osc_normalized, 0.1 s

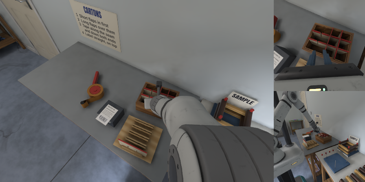R -160 612 169, -24 55 -80, 91 41 0, 24. Base. Head 111 53. Camera -103 219 786, -21 56 -80, 93 36 0

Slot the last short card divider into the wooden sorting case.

[-0.010, -0.095, -0.008, -0.013, -0.008, 0.117, 0.56, 0.000, 0.000, 0.000, 0.000, 0.000]
